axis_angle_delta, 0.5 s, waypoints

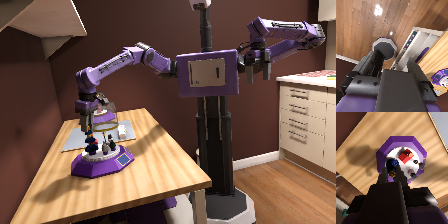R 641 -453 183, 0 -23 -97, -100 -2 0, 26. L 361 250 302, 0 0 -100, 71 -71 0, 94. Base. Camera 1468 160 459, -93 -28 -24, -26 96 -10

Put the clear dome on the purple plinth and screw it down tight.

right position: 0.0 0.1 0.3; rotation: 0.94 -0.31 -0.17 0.2
left position: 0.0 0.0 0.1; rotation: 0.89 0.23 0.38 0.3
base: 0.0 0.0 0.0
